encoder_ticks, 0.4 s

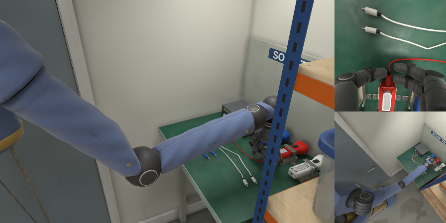R joints 26 15 28 71 -3 -98 -84, 797 -676 33, 5 -3 -100, 57 82 0, 14, tips 0 -19 158, 15 17 160, -15 17 160. Torso joints 918. Base. Camera -77 -792 748, 71 49 -50, 54 -84 -5
2348,2218,2370,2861,2011,934,1096,14,0,-19,158,15,17,160,-15,17,160,918,0,0,2048

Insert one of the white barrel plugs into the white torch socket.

2340,2213,2372,2898,2021,915,1113,20,0,-22,158,15,20,160,-15,21,160,918,0,0,2048
